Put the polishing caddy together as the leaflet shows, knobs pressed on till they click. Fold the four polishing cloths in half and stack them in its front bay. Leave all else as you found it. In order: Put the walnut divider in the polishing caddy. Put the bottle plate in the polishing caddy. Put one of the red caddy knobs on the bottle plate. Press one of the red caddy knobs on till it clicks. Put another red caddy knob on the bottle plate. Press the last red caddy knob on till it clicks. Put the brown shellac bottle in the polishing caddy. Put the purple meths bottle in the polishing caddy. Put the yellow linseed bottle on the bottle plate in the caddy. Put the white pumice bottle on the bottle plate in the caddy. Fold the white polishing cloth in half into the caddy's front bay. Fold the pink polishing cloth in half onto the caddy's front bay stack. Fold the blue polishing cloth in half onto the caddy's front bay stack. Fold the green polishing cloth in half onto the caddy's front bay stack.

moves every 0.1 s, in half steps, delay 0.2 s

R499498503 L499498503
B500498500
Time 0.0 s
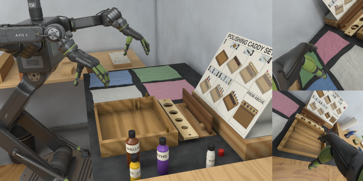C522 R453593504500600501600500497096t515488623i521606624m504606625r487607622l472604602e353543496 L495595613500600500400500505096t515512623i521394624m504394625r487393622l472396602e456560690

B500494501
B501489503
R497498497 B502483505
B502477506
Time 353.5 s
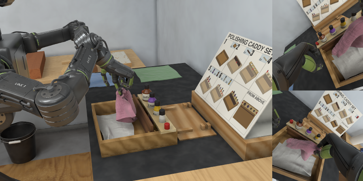C522 R482598499499600506597500525000t515538625i517552626m506545563r490543556l478542551e448570417 L469608545501600495402500478030t515476624i524430625m507431625r490460566l479461559e420563617

R493444525 L495492544
R493446525e514466529 L495492544
R493446525 L495492544
R493446525 L495492544
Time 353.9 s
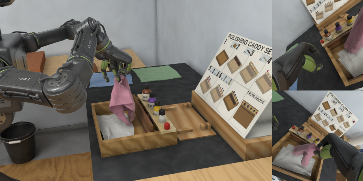C522 R481586504499600506597500525000t515538625i517552626m506545563r490543556l478542551e452564423 L468607554501600495402500478030t515476624i524430625m507431625r490460566l479461559e413563624

R492446523 L493494544
R493446525 L495492544
R493448529 L496492545
R492454536 L496492545
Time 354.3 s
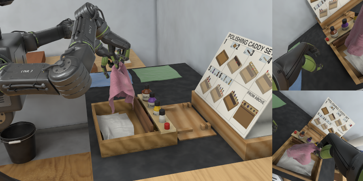C522 R480575509499600506597500525000t515538625i517552626m506545563r490543556l478542551e454557430 L467606564501600494402500478030t515476624i524430625m507431625r490460566l479461559e406563630

R492460543e504458540 L496494545
R494466548e499450538 L496496545498500501500
R495472550e501462543 L495498544497500499500
R494478553503498501500e504474550 L495500544497500499500
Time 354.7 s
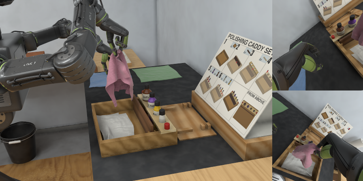C522 R479566517499600505597500525000t515538625i517552626m506545563r490543556l478542551e455548439 L467605574501600494402500478030t515476624i524430625m507431625r490460566l479461559e397564636

R495482554e505482552 L497504543497500499500
R495486554 L499506544496500500500
R495490554 L498508542496500500500
R495496554 L498508542495500498500
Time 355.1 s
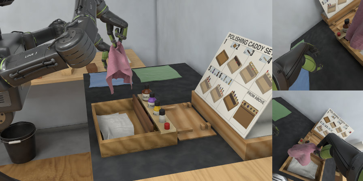C522 R478561529498600506597500526000t515538625i517552626m506545563r490543556l478542551e456543450 L466606583502600492402500478030t515476624i524430625m507431625r490460566l479461559e389566640

R492500553 L498510542
R492502553e494482548 L498510540496500500500
R495502554e489472546 L498510540496502500500
R494502553e488476549 L498508540495502498500
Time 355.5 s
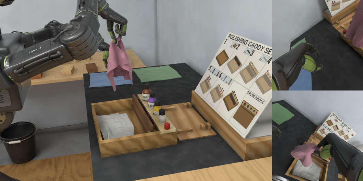C522 R477561542498600506597500526000t515538625i517552626m506545563r490543556l478542551e455541461 L466608593502599488402500478030t515476624i524430625m507431625r490460566l479461559e381567643

R493502549e492490551 L497510538
R494502546 L497508534497500499500
R497502543 L500506530496500500500
R497502538 L499506529495500498500
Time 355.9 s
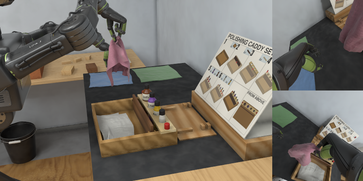C522 R476562553498600506597500526000t515538625i517552626m506545563r490543556l478542551e453538471 L466610601503599485402500479030t515476624i524430625m507431625r490460566l479461559e375569645

R495502535 L498506527
R494502531 L497504523
R495500528 L498502520497500499500
R497500523e488492529 L499502518
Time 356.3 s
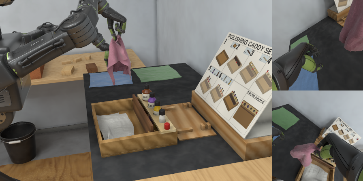C522 R476563562498600506597500526000t515538625i517552626m506545563r490543556l478542551e452538479 L466612608504598482402500479030t515476624i524430625m507431625r490460566l479461559e371569645

R497500519e489488524 L498504516
R496498517e488488518 L498502512
R497498512e489488515 L499500509497500499500
R497498508e490488513 L498500505
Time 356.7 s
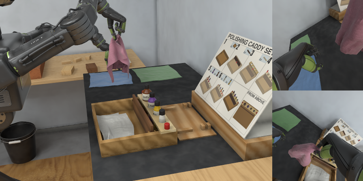C522 R475564568498600506597500526000t515538625i517552626m506545563r490543556l478542551e449536484 L466613612504598481402500479030t515476624i524430625m507431625r490460566l479461559e369570646

R496498506e491488510 L497500503
L498498501
hold
L499498498
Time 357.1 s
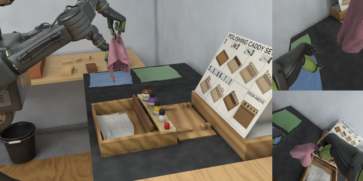C522 R475564570498600506597500526000t515538625i517552626m506545563r490543556l478542551e448534485 L466614614504598479402500480030t515476624i524430625m507431625r490460566l479461559e368570646

hold
hold
hold
R498498496 L498496496
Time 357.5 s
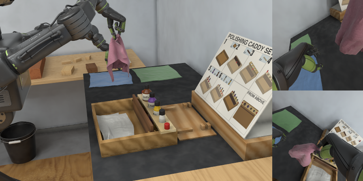C522 R475564570498600506597500526000t515538625i517552626m506545563r490543556l478542551e448534485 L466614614505598479402500479030t515476624i524430625m507431625r490460566l479461559e368570646

R499498494 L499496494
hold
hold
hold
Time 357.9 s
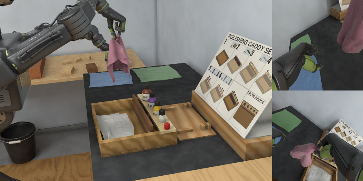C522 R475564570498600506597500526000t515538625i517552626m506545563r490543556l478542551e448534484 L466614613504598479402500479030t515476624i524430625m507431625r490460566l479461559e368570646

hold
hold
hold
hold
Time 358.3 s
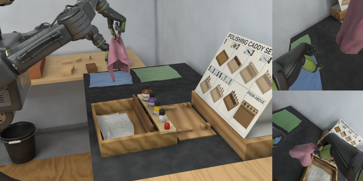C522 R475564570498600506597500526000t515538625i517552626m506545563r490543556l478542551e448534484 L466614613505598479402500479030t515476624i524430625m507431625r490460566l479461559e368570646

hold
hold
hold
hold
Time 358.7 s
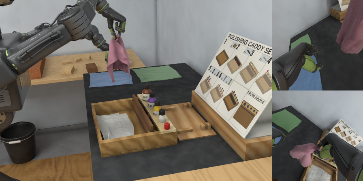C522 R475564570498600506597500526000t515538625i517552626m506545563r490543556l478542551e448534484 L466614613505598479402500479030t515476624i524430625m507431625r490460566l479461559e368570646

hold
hold
hold
hold
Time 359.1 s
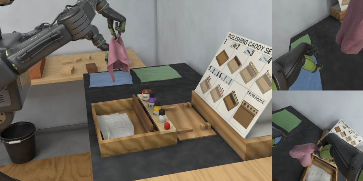C522 R475564570498600506597500526000t515538625i517552626m506545563r490543556l478542551e448534484 L466614613505598479402500479030t515476624i524430625m507431625r490460566l479461559e368570646

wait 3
Lt500501500i500499500
Lt500507501i499491502m499506497
Lt500520502i496478502m498519480
Lt500530500i495470499m499525460
Lt500528497i494475496m501517460
Li495486496m501506475
Lm501500488
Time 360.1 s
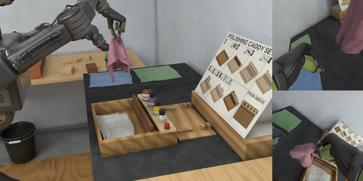C522 R475564570498600506597500526000t515538625i517552626m506545563r490543556l478542551e448534484 L466614613505598479402500479056t515501626i519403626m505455594r490460566l479461559e368570646

Lm500499494
hold
Lt500494502i500506502
L497498497497500499500t500483502i500519502
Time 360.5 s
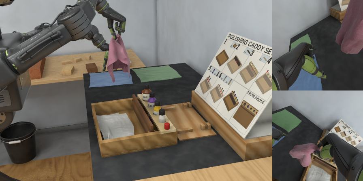C522 R475564570498600506597500526000t515538625i517552626m506545563r490543556l478542551e448534484 L466614613505598479402500479071t515512623i515394623m506456575r490460566l479461559e368570646

L497500497493500499500t500484501
L494500496486500497500i500512500
L492502492479500496500t500492499i500511500
L490504491473500494500t500488500i500510500
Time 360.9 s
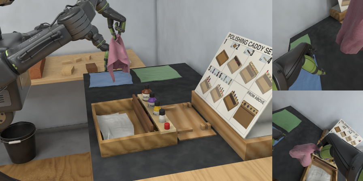C522 R475564570498600506597500526000t515538625i517552626m506545563r490543556l478542551e448534484 L466614613505597476402500480047t515496625i515412625m506456575r490460566l479461559e367570646

L490506491471500493500t500493500i500504500m500500499
L490504491469500494500t500499500i500502500m500501500
L490504491469500494500t500498500i500502500
L490504491469500494500t500497500
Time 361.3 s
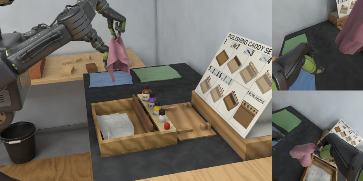C522 R475564570498600506597500526000t515538625i517552626m506545563r490543556l478542551e448534484 L465615611509590457402500480033t515486624i515421625m506456574r490460566l479461559e361571646

L489504489471500493500t500499500
L491504489471500493500t501492499i501509499m500500498r500500499l500500499
L493504488471500493500t500497500i500503500m500499500r499500500l501500500
L494502487474500496500t500499500i499498500
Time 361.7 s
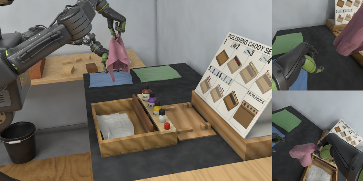C522 R475564570498600506597500526000t515538625i517552626m506545563r490543556l478542551e448534484 L463616609513577438402500480030t515485624i515424625m506457574r490460566l479461559e357572646

L496500486479500496500r500500501l500500501
L498500486483500496500e499514498
Re498500505 L498500486483500496500t500501500i500499500e497528497
L498498486486502497500e494536496
